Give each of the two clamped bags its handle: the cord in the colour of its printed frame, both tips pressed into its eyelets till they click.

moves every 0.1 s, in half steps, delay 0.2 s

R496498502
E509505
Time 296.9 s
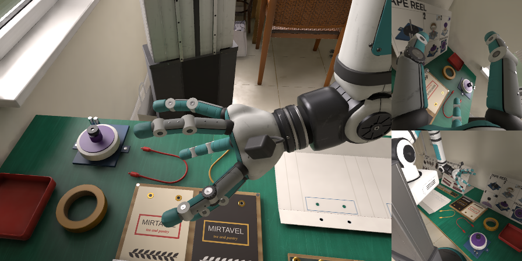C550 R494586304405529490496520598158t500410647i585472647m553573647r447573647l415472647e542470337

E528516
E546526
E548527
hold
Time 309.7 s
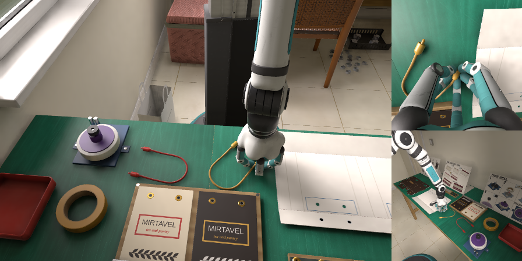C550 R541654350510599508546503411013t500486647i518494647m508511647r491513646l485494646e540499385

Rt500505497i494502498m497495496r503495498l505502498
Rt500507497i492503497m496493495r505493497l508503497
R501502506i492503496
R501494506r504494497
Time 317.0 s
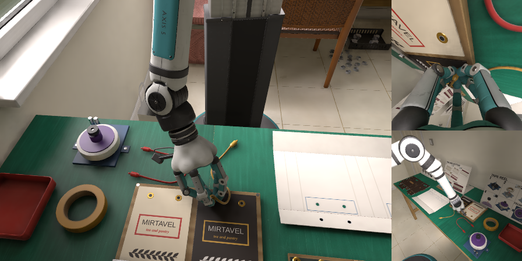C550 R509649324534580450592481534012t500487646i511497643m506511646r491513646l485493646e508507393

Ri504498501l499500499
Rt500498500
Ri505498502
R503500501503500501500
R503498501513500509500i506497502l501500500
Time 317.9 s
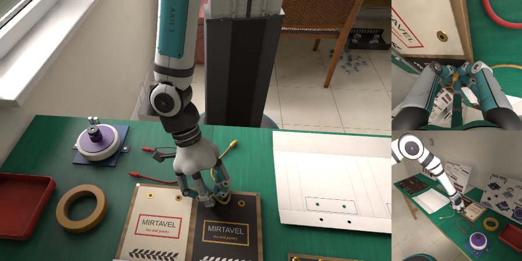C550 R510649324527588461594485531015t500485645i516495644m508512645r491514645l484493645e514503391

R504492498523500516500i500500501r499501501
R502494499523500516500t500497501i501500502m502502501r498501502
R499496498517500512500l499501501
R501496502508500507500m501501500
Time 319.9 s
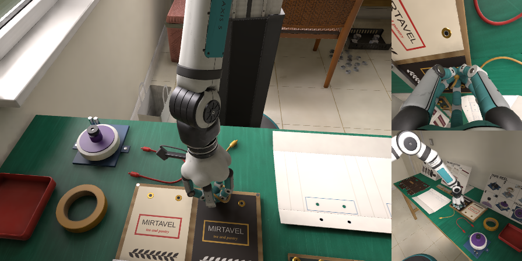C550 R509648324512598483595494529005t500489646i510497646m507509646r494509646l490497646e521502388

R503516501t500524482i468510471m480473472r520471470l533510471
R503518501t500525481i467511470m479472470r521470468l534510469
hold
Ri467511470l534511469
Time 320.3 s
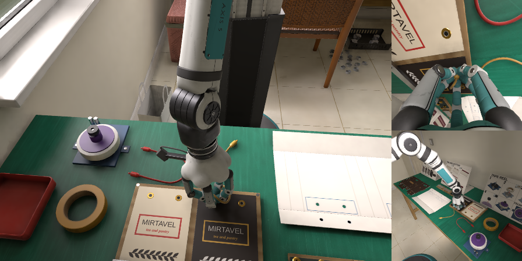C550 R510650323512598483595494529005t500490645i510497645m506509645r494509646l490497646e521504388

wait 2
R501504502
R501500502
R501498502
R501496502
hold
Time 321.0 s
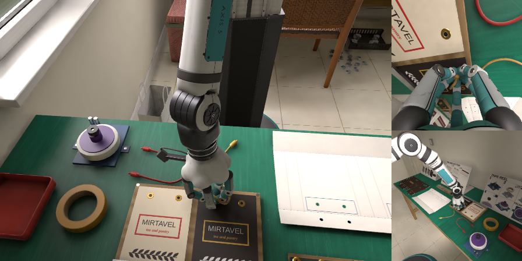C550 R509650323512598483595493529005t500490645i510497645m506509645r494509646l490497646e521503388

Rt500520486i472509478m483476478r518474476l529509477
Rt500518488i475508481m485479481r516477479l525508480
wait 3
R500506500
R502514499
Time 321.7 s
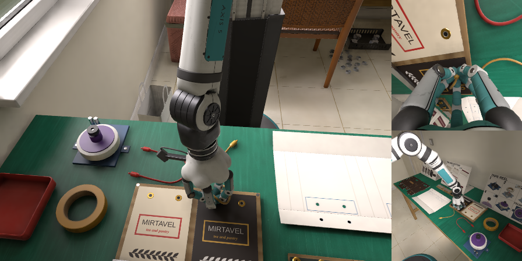C550 R510649323512598483595494529006t500489646i510496646m507509645r494509646l490497646e521503388

R503514501t500521486i472509477m482476478r518474476l529509477
Rt500523483i469510473m481474474r520472472l531510473
R501508502t500525481i466511470m479472470r522470468l534511469
R501504502t500520486i473509479m483477479r517476477l527509478
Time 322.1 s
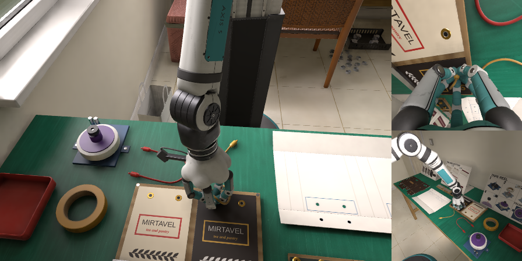C550 R510650323512598483596494529005t500489646i510497645m506509645r494509646l490497646e521504388

R501502502t500507496i490503494m494492494r507491494l510503494
Rt500499500i501500500m500500501r499500500l500499500
Rm500501500l499500500
Rt500499500r500500499
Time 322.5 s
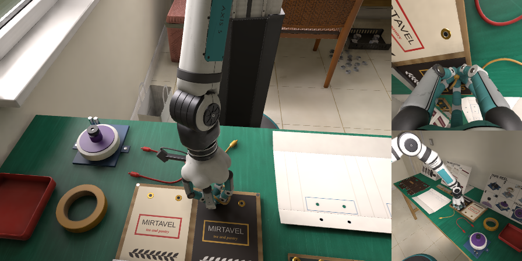C550 R510649323512598483595494529008t500488646i511496646m507510646r493510647l489496646e521504388

R501504502i500500499m500500499r500500499l500500499
Rt500497499i502499499m501502499r499502499l498499499
Rt500496499i504498500m503503499r498503499l496499499
Rt500495500i504498500m503503499r498503500l496499500
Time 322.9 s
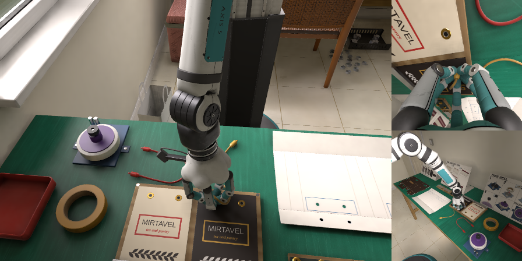C550 R510650323512598483595494529011t500487646i513496645m508511646r492511646l487496646e521504388

Ri505498501m502502500l498499500
R500496504t500494501i507498502m502502501r498503501l497499501
R501476506t500490501i511497502m503505501r496505500l495498500
R503454510496504497500t500493501i511497502m503504501l495498500
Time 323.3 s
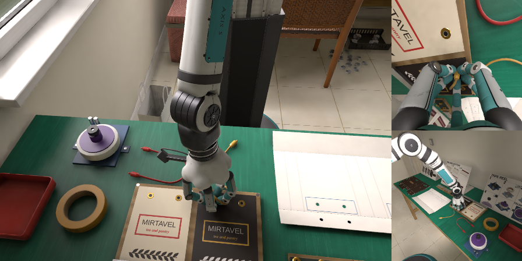C550 R510650323512598483595494529019t500482645i516494645m510514645r490514646l484495646e521504388

R505454515491514491500t500498501i504499501r497503500l496498500
R506466517486526485500i499500501m501502501
R504476518484530485500i497501500l499500501
R505482520489530490500
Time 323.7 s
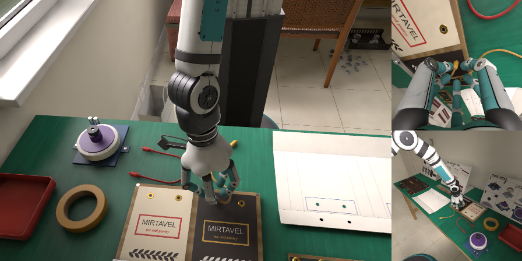C550 R511641326516596475598489519029t500476646i524492647m513518646r487518646l479493646e520494392

R507484519490528494500
R509484518492530497500
R513484531500536504500
R523484547509540514500
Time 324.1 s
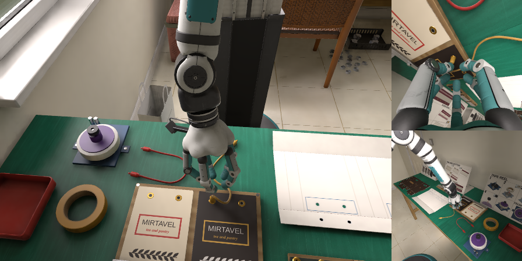C550 R512637329513592464599485497030t500477647i522493647m513518647r486518646l478493647e520488394

R522488545510534515500
R517494536511522513500
R513500531511516513500
R510500526508514512500
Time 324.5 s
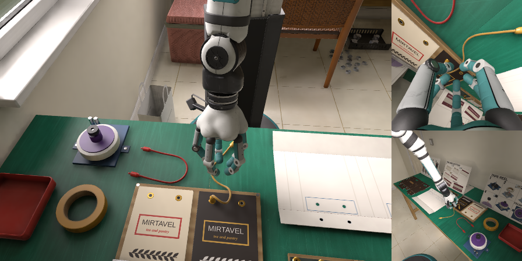C550 R516635338496595469596495473030t500477647i522493647m513518647r486518646l478493647e529482396

R512500525506514513500
R515500531508520512500
R515502535511528513500
R516502537513532514500
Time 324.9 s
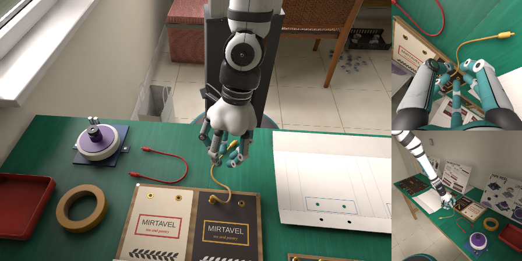C550 R518635344484596477592506461030t500477647i522493647m513518647r486518646l478493647e535480395

R513502531513532505500
R509502522513530496500
R504504518514528491500
R504504518511530486500
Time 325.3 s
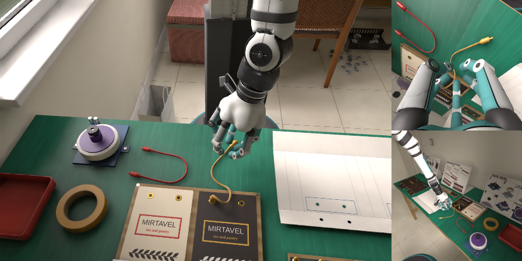C550 R521636350476597492579515441030t500477647i522493647m513518647r486518646l478493647e540481394

R505502520510532480500
R505502520511534477500
R504506522509538473500
R504510522508538470500
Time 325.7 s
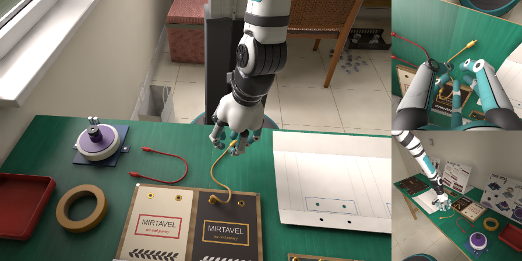C550 R522637355489599505565511425030t500477647i522493647m513518647r486518646l478493647e536482394

R506512522506530475500
R507512519503518483500
R503506512502510490500
hold
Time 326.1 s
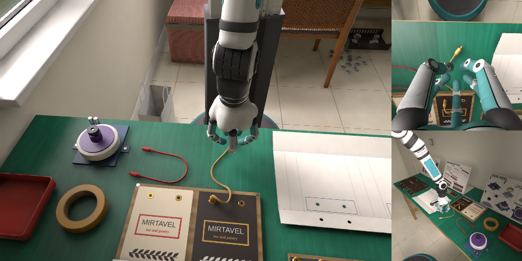C550 R524640359508599510548504412030t500477647i522493647m513518647r486518646l478493647e530484394

hold
R501500502
hold
hold
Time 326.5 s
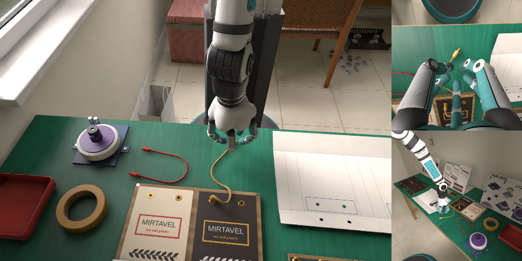C550 R525640360510599510546504411030t500477647i522493647m513518647r486518646l478493647e529485394

hold
R499510512
R502524521
R502536528
R502542528
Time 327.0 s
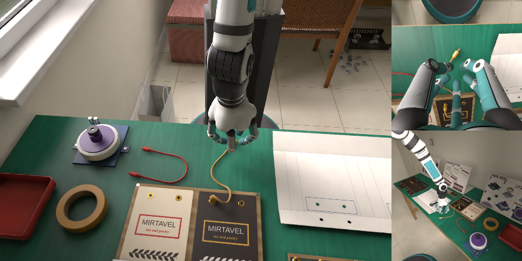C550 R525642361510599510546504411030t500477647i522493647m513518647r486518646l478493647e528486393

R503540521
R502534514
R502526508
R501518502
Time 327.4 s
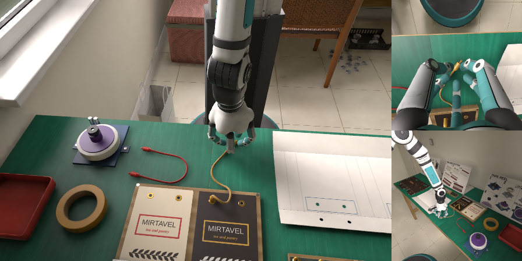C550 R525651366510599510546504411030t500477647i522493647m513518647r486518646l478493647e527493390

R501512502
R499508503500502500500l499500500
R502508504
R502506504500500500500t500503500i497501500m498497500r500499501l501501501
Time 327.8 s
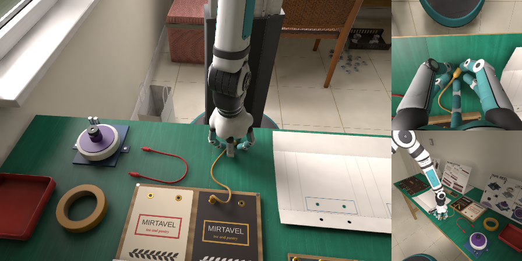C550 R525654366510599510546504411029t500477647i522493647m513518647r487518646l480493646e527495389

Rt500505500i495501500m497496500r501498501l502502501
Rt500505500m497496500
Rt500505500i495502500m497496500r501498501l502502501
Rt500505500i495502500m497496500r501498501l502502501
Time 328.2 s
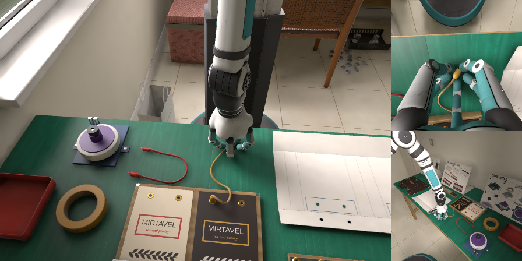C550 R525655366509599509546504411023t500480647i519494647m512516647r489516645l482493645e527495389

Rt500505500i495502500m497496500r501498501l502502501
Rt500505500i499500500m497495500r501498501l500501501
Rt500505500i500500499m497495500r499501501l498500501
Rt500500499m498497500
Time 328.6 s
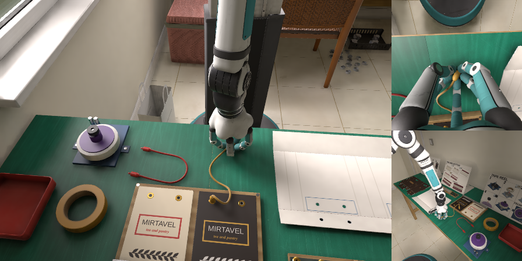C550 R525654366509599509546504411014t500486647i516495648m508512647r490514646l485494646e527495389

Rt500503497i492503496m497496496r502497498l504502498
Rt500506496i489504495m495493494r505494496l508503496
Ri490503496l507503497
R501502506r504495497
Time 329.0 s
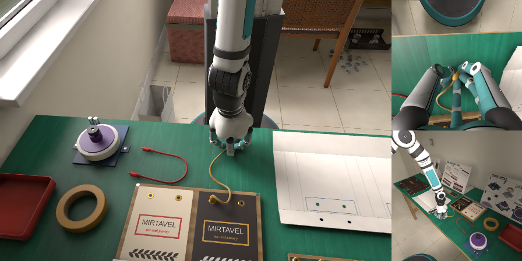C550 R525655366510599509546504411012t500487646i515495647m507510647r490514646l485494646e527495389

R501494506
R503482505r504494497
R501470502m496493496
R498460501
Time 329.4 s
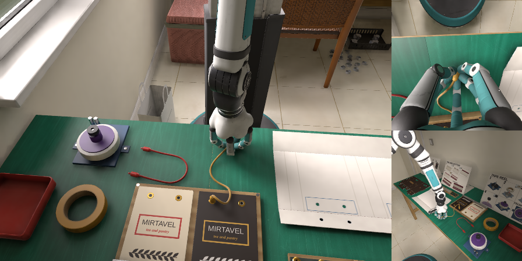C550 R525654366510599510546504411011t500488646i515496647m507510647r491513645l485495646e527494390

R499454503
R499456503
R501462502
R500472500
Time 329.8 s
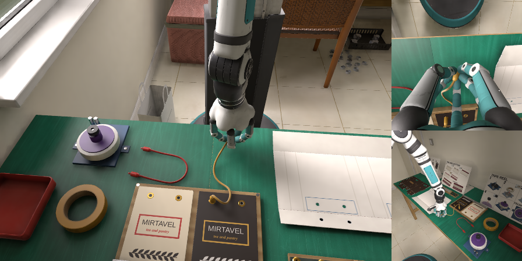C550 R525645366510599509546504411011t500488646i515496647m507510647r491513646l485495646e528486393

hold
R499496503
hold
hold
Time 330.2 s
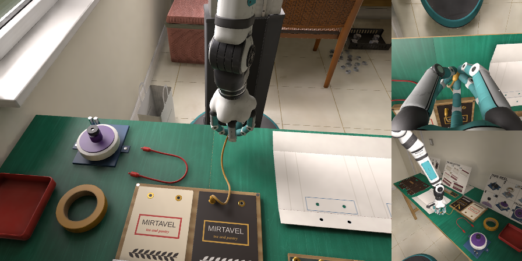C550 R525640366510599510546504411011t500488646i515496647m507510647r491513646l485495646e529483395

R501494475500506504500t500511494i482505489m490486490r508487492l515506491
R502488448501514511500t500520487i470509478m483476478r515477481l527510480
R503488437500522518500t499526481i463511468m479470469r520471472l534512471
R504490434496532524500
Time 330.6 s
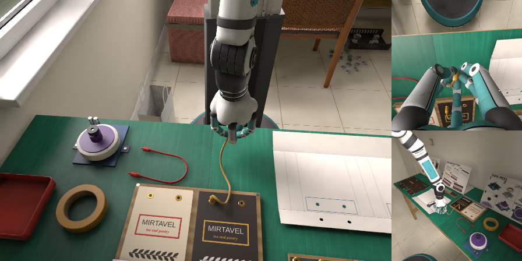C550 R526639360507599510541506409009t500489646i514496647m506510646r491513645l487495645e531483394

R504492436496536529500t499524482i469509473r518473475l530514473
R504494438494538529500t499524482i471508476
R503496441490540529500t499524482r517473475
R502498439486540531500
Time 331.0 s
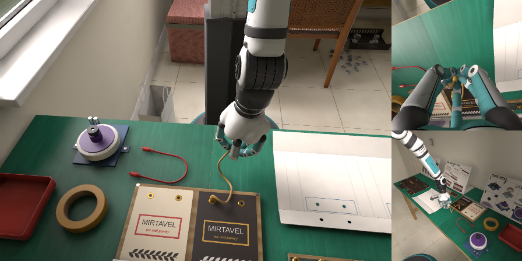C550 R526638346488599508514509401007t500490645i509498644m505509646r493511644l489494644e539487390

R504500436485542534500
R505508427483544535500t499524482l530515473
R504516420480544532500
R504524434483532524500
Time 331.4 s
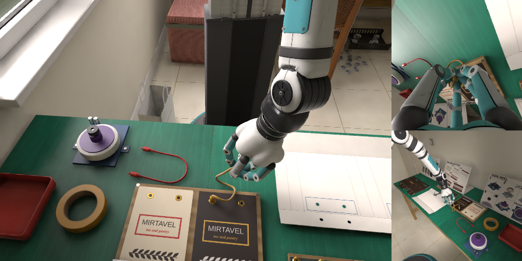C550 R526638330466594505481498402007t500490645i509498644m505509646r493511644l489494644e548496386

R501528455490518516500t499524481m481470469l529516472
R498518479495508507500t499524481
R499504494496502502500t499524482i472507477
Rt499524482l529516473
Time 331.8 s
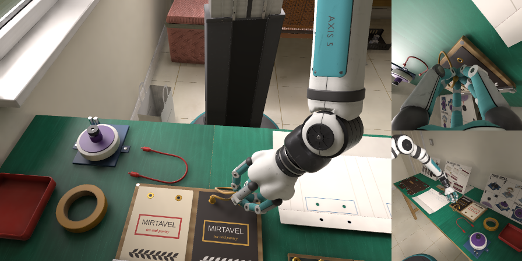C550 R526643319455589504466487407007t500490645i509498644m505509646r493511644l489495644e552509382

Rt499524482m482470469r516472475l529517473
R499500503t499524482
Rt499524482
Rt498524482l529517472
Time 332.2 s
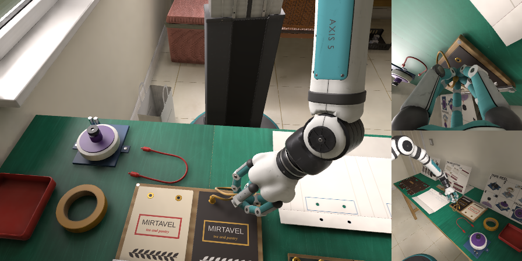C550 R526643319455589503466486407007t500490645i509498644m505509646r493511644l489495644e552509382

Rt498524482i472507478
Rt498524482
Rt498524482m482469469l529518472
R499498503t498524482
R502502508498500496500t498524482
R503508512497498495500t498524482i473507478r516471474
R503512512497498495500t498524482
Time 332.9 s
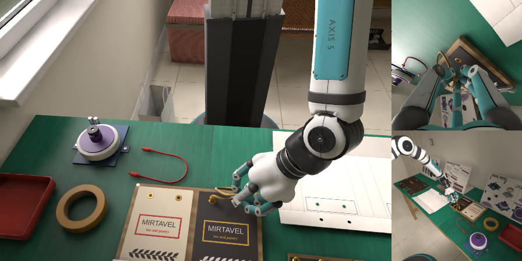C550 R527644320455590503466486407007t500490645i509498644m505509646r493511644l489495644e552508382

R502512508497500495500t498524482
R498510505t498524482i473507479l528519472
R499508503t498524482m482469468
R499508503t498524482
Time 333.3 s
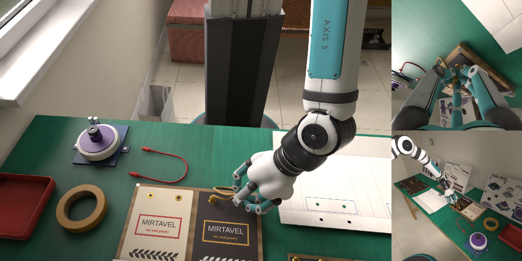C550 R527647321458591501466486407007t500490645i509498644m505509646r493511644l488495644e552508382

R499510503t498524482
R498512501t498524482
R498512501t498524482
R496514502t498524482i474506480
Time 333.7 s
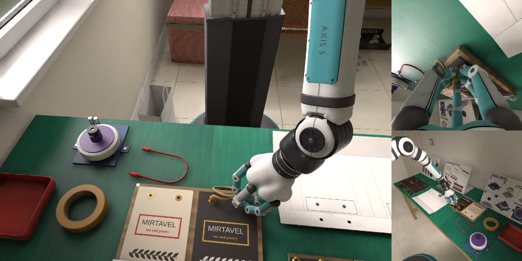C550 R528649321458591501466486407006t500490645i509497644m505509646r493511644l488496644e552510381

R496516502t498524482l528519472
R496514502t498524482r515470474
Ri470510473m480471470r518473474l531511474
hold
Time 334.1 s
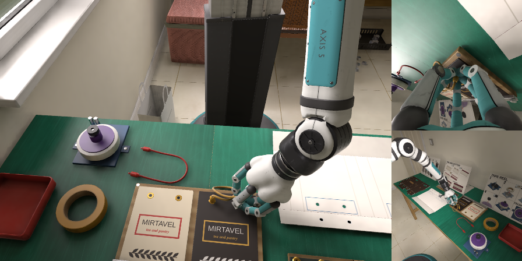C550 R528650321458591501466486407006t500490645i509497644m505509645r493511644l488496644e552511381

hold
R496506502
R498502501t500518488i476507481m485476479r515479482l524509482
R498500501t500507496i491503495m494491494r505492495l509504495
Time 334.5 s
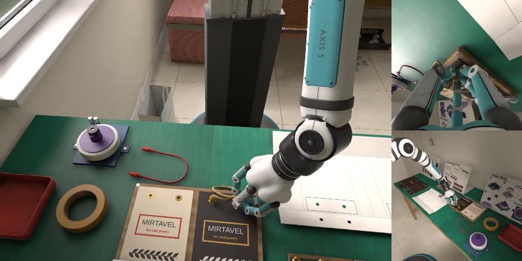C550 R528650321458591501466486407006t500490645i509498644m505510646r493512644l489495644e552511381

Rt500500499i500501500m500501500r500500501l500501500
Rt500500499i501500500r499500500l499500500
Rt500500499m500500499r500500499
Rt500499500i501500499m500500499l500500499
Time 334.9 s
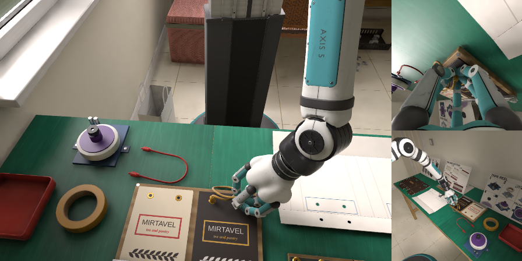C550 R528650321458591501466486407011t500488645i511497644m506512646r491514645l486494645e552511381

Rt500498500i502499499m501501499r499501499l499500499
Ri502499500
Rt500497500i502499500m501501499r499501499l499500499
R499500503m501501500
R499500503499500498500i502499501r500499500
R497496504499500489500r501499500
R495490503499500476500t500498501i503499501r502498500
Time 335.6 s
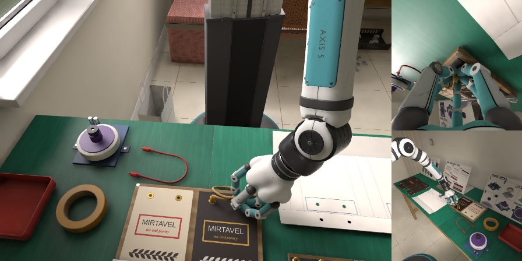C550 R528650321459591501466486407014t500487644i512497643m507513645r490515644l485494644e552511381

R492486502499500471500t500499501i502500501l501500501
R492486502500500473500t500501501i500501500
R496490500498500483500t500501500l502501500
Rt500499501i500499501m502501501r499500501l500501501
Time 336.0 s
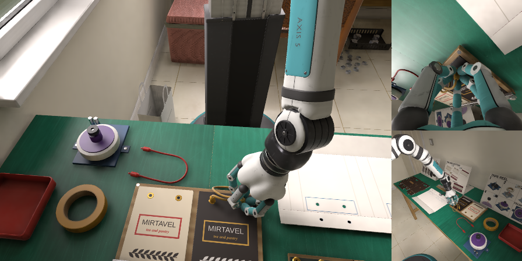C550 R527648321477597501464492407014t500485645i514497644m507513645r492513644l485494645e545506383

Rt500497501i502498502m502502501l499500501
Rt500499501m502500501r497502502l497500502
Rt500503501i499500502m499497501r500499502l501501502
Ri497501501r501498502l502502501
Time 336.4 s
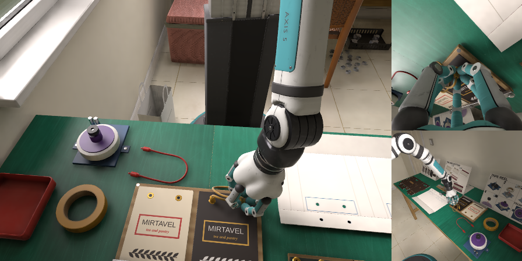C550 R527648321479598500464493407017t500484646i515495646m509514646r491514645l485494646e544505383

Rt500504500i496501500m497496500l504502500
Rt500505500i494501500m497495500r503495500l506502500
Rt500500499i495501500m497495500r504495500
Rt500500499i499500499m500499499r504495499l501500499
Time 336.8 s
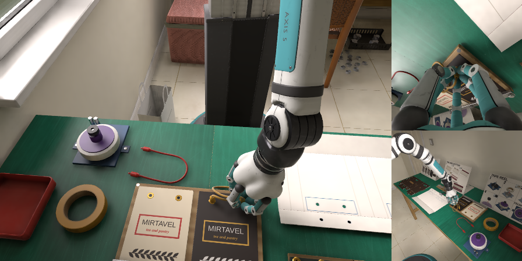C550 R527648321479598500464493407011t500488647i513496647m507511647r492512647l487496647e544505383

Rt500507496i491503494m494491494r506492494l510503494
Rt500519490i477508483m485480483r514481483l524508483
Rt500527482i466511470m479471470r520472470l534512471
Rt500528480i464512468m478469467r521470468l535512468
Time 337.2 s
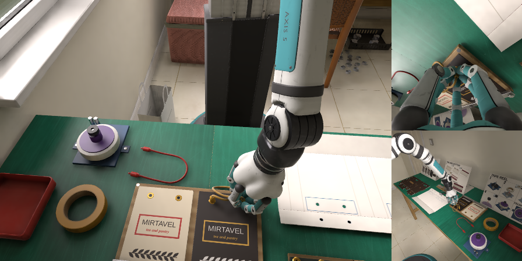C550 R527648321479598500464493407007t500489646i511496647m507509647r493510647l489496647e544505383

R498502501i465511468
R498506501t500526480i465511469
R496510502
R496516502
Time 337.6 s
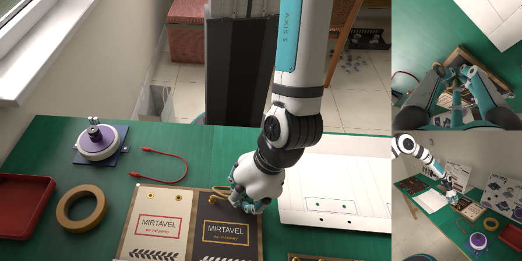C550 R527648321479598500464493407006t500490646i510497646m506509647r493509646l490497646e544506383

R496516502
R496512502
hold
hold
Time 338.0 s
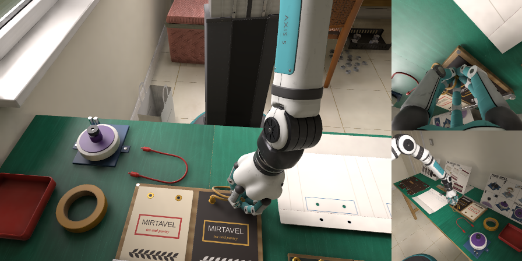C550 R527649321479598500464493407005t500490646i510497646m506509646r493509646l490497646e544507382

R496506502
R496500502
R498496501
R498494501
hold
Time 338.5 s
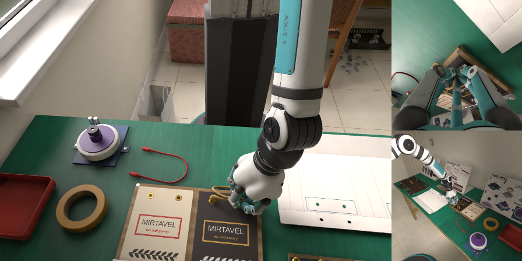C550 R527649321479598501464493407005t500490646i510497646m506509647r493509646l490497646e544506382

hold
R496504502
R496514502
R496514502
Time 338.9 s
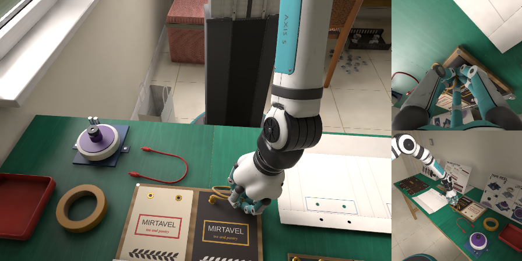C550 R527649321479598500464493407005t500490646i510497646m506509646r493509646l490497646e544506382

hold
R496508502
R496504502t500520486i472509478m483475477r517476478l528509478
R496502502t500507496i490503494m493491494r507491494l511503494
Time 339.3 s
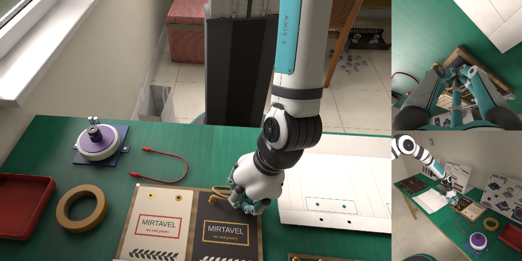C550 R527649321479598500464493407005t500490646i510497646m506509646r493509646l490497646e544507382

Rt500499500i500501500m500501500r500501500l500501500
Ri501500500l499500500
Rm500501499r500500499
Rt500500499i500500499m500500499r500500499l500500499
